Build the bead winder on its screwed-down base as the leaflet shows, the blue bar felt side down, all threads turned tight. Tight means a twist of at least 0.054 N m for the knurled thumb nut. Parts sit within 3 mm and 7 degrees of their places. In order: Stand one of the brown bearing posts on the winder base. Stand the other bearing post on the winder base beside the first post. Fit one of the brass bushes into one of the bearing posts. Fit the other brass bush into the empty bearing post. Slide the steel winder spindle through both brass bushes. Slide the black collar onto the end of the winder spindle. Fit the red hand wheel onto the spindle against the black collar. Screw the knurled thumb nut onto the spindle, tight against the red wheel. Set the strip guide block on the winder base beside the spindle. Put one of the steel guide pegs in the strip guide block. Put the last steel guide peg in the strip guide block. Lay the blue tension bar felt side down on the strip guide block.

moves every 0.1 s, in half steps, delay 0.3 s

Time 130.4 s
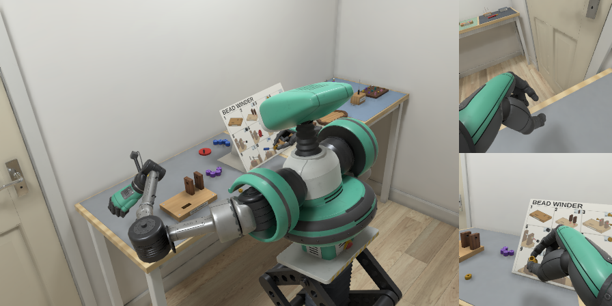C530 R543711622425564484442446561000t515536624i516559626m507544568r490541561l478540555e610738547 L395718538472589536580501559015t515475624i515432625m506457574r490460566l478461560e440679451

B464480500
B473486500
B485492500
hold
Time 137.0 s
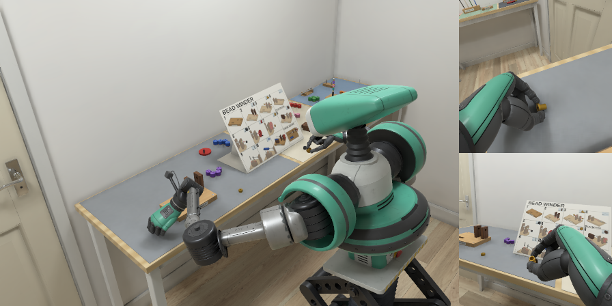C530 R573711613425564484442446561000t515536624i516559626m507544568r490541561l478540555e640738537 L421739535468589531571501570007t515469625i515438625m506457569r490459561l479460555e472688455

L500466500
L502438501500502500500
L506432508503512505500
L509452518504524512500
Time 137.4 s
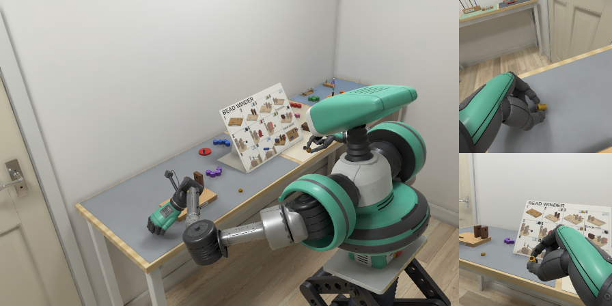C530 R573711613425564484442446561000t515536624i516559626m507544568r490541561l478540555e640738537 L421739535468589531571501570006t515469625i516439626m506457569r490458561l479460555e472688455

L509474524506532515500
L510490527508534515500e499492470
L513498525508534515500e499494470
L513498525509534516500e501496471
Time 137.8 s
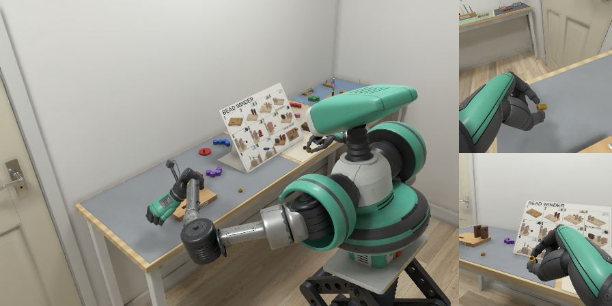C530 R573711613425564484442446561000t515536624i516559626m507544568r490541561l478540555e640738537 L421727537467588535577503564006t515469625i516439626m506457569r490458561l479460555e471685452

L514502526508534515500
L512498527508534515500
L512500527508534515500
L510500527509536516500
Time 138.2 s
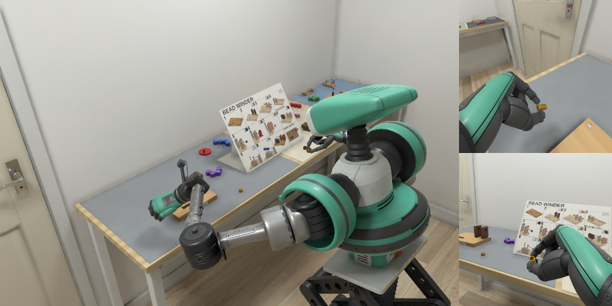C530 R573711613425564484442446561000t515536624i516559626m507544568r490541561l478540555e640738537 L424726543468582548589510544006t515469625i516439626m506457569r490458561l479460555e471684447

L510500527509536516500
L511498525509534518500
L513498525507534517500
L510498527508534515500
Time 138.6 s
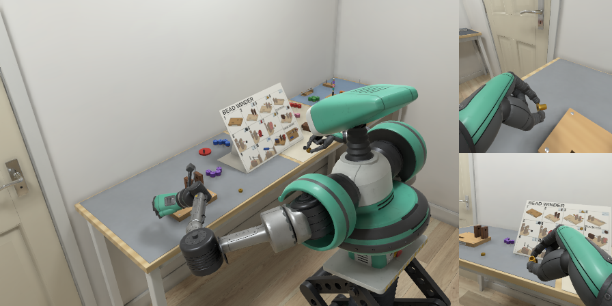C530 R573711613425564484442446561000t515536624i516559626m507544568r490541561l478540555e640738537 L426725549472575559596519522006t515469625i516439626m506457569r490458561l479460555e471684442

L509498528508534515500
L510498527509534516500
L510498527509534516500e501502496
L510498527508534515500
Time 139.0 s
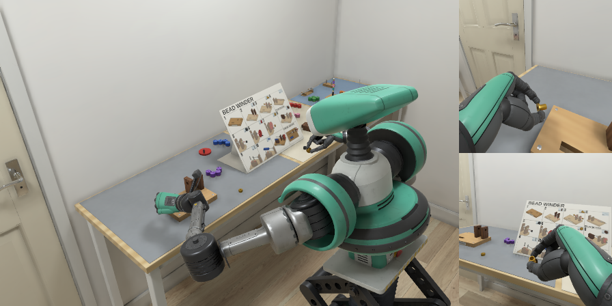C530 R573711613425564484442446561000t515536624i516559626m507544568r490541561l478540555e640738537 L429725555479569569596530500006t515469625i516439626m506457569r490458561l479460555e472685438

L509498528508534515500
L509498528509534516500
L511498529509534516500
L513498530508536515500
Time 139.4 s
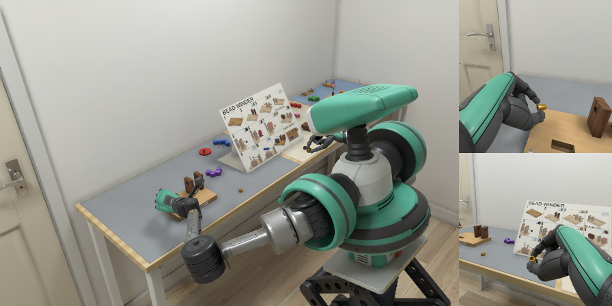C530 R572711613425564484442446561000t515536624i516559626m507544568r490541561l478540555e640738537 L431724561489563577589541479006t515469625i516439626m506457569r490458561l479460555e473686438

L513496532508536515500
L513498532508534515500
L509502528508532515500
L510502527508530515500
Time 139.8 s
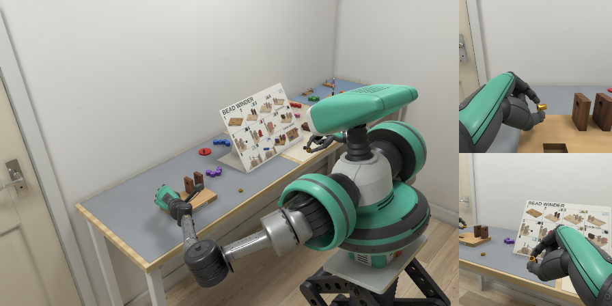C530 R572711613425564484442446561000t515536624i516559626m507544568r490541561l478540555e640738537 L434723567502558582576552461006t515469625i516439626m506457569r490458561l479460555e474692440

L518498527507522511500
L526494530504512506500
L520494522
hold
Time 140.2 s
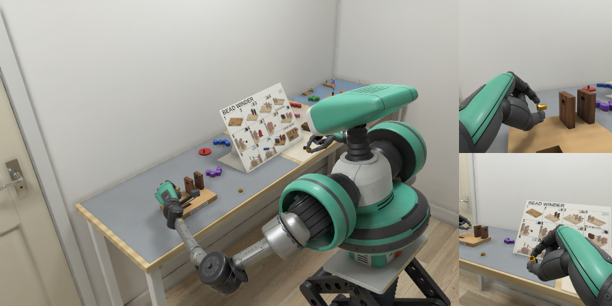C530 R573711613425564484442446561000t515536624i516559626m507544568r490541561l478540555e640738537 L436724573515555582559562448006t515469625i516439626m506457569r490458561l479460555e483710448

hold
hold
hold
hold
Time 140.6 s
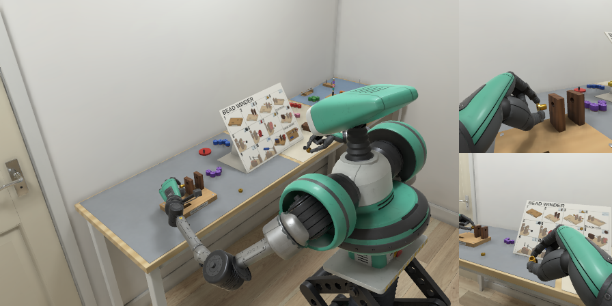C530 R573711613425564484441446561000t515536624i516559626m507544568r490541561l478540555e640738537 L440723577518554582555564446006t515469625i516439626m506457569r490458561l479460555e484712452

L510498508
L516498514
L514498513
hold
hold
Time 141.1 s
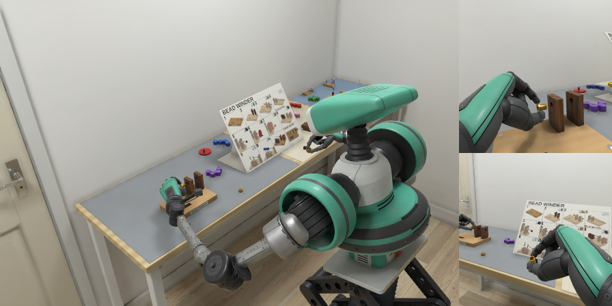C530 R572711613425564484442446561000t515536624i516559626m507544568r490541561l478540555e640738537 L441723578518554582555564446006t515469625i516439626m506457569r490458561l479460555e484712452

hold
hold
L502498501503498499500
hold
L503500503
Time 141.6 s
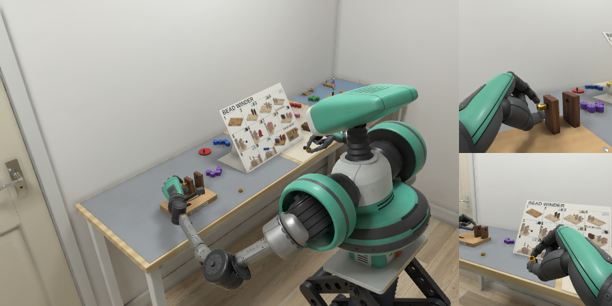C530 R572711613425564484442446561000t515536624i516559626m507544568r490541561l478540555e640738537 L442723580518554582555564446006t515469625i516439626m506457569r490458561l479460555e484712453

L503500503
hold
L502498501
L502498501
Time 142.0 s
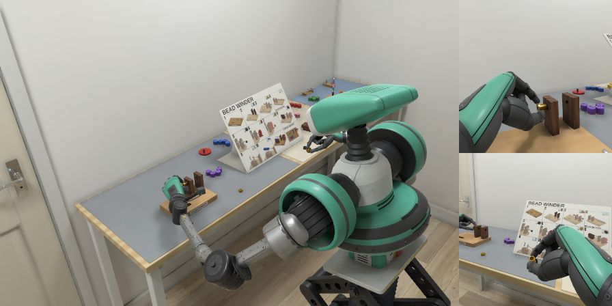C530 R573711613425564484442446561000t515536624i516559626m507544568r490541561l478540555e640738537 L442723580518552583556564447006t515469625i516439626m506457569r490458561l479460555e484712453

L502500501
hold
hold
hold
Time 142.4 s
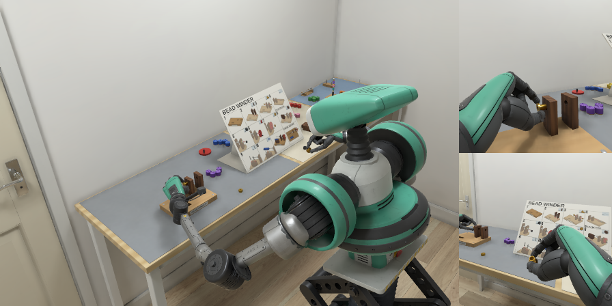C530 R572711613425564484442446561000t515536624i516559626m507544568r490541561l478540555e640738537 L443723580518553583556564447006t515469625i516439626m506457569r490458561l479460555e484712453

L502498501
hold
hold
hold
L497500497
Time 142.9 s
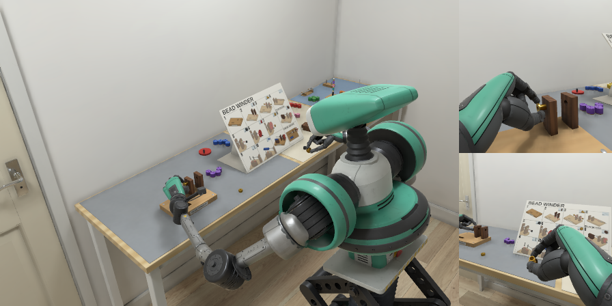C530 R572711613425564484442446561000t515536624i516559626m507544568r490541561l478540555e640738537 L443723580518553583556564447006t515469625i516439626m506457569r490458561l479460555e484712453

L494500494
hold
hold
L500500500
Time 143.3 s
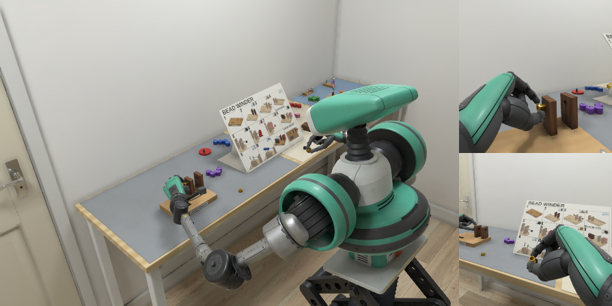C530 R572711613425564484442446561000t515536624i516559626m507544568r490541561l478540555e640738537 L443723580518553583556564447006t515469625i516439626m506457569r490458561l479460555e484712453

hold
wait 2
L502500501500502500500
L503500503
hold
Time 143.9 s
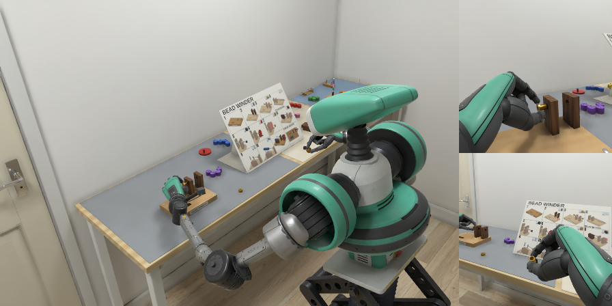C530 R572711613425564484442446561000t515536624i516559626m507544568r490541561l478540555e640738537 L442723580518553583556564447006t515469625i516439626m506457569r490458561l479460555e485712453

L503498503
hold
hold
L502500501
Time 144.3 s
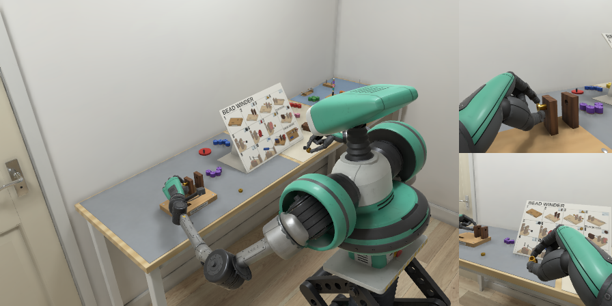C530 R572711613425564484442446561000t515536624i516559626m507544568r490541561l478540555e640738537 L443723580519553583555564447006t515469625i516439626m506457569r490458561l479460555e485712454

hold
hold
L502498501
hold
